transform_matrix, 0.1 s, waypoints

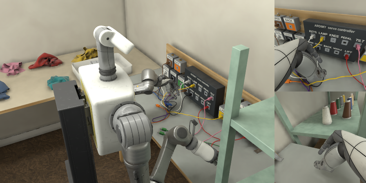R 502 -140 923, 68 18 -71, 26 -97 0, 12, tips 15 31 134, 17 71 135, 7 47 80, -11 43 71. L 535 376 951, 41 -42 -81, -73 -69 -1, 12, tips 15 -31 134, 16 -71 135, 7 -47 80, -11 -43 71. Base. Camera -159 -1010 1916, 26 81 -52, 94 -33 -4
right matrix: 0.683 0.258 0.684 0.502 0.184 -0.966 0.180 -0.140 0.707 0.003 -0.707 0.923; gripper: 0.012; thumb: 0.015 0.031 0.134; index: 0.017 0.071 0.135; middle: 0.007 0.047 0.080; ring: -0.011 0.043 0.071
left matrix: 0.553 -0.726 0.409 0.535 -0.593 -0.688 -0.419 0.376 0.586 -0.011 -0.810 0.951; gripper: 0.012; thumb: 0.015 -0.031 0.134; index: 0.016 -0.071 0.135; middle: 0.007 -0.047 0.080; ring: -0.011 -0.043 0.071
base: 0.000 0.000 0.000

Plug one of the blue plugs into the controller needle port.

right matrix: 0.685 0.256 0.682 0.502 0.183 -0.967 0.178 -0.140 0.705 0.003 -0.709 0.923; thumb: 0.015 0.030 0.134; index: 0.017 0.070 0.136; ring: -0.011 0.043 0.070
left matrix: 0.458 -0.825 0.332 0.529 -0.674 -0.565 -0.475 0.421 0.580 -0.006 -0.815 0.942; thumb: 0.015 -0.030 0.134; middle: 0.007 -0.047 0.081; ring: -0.011 -0.044 0.071
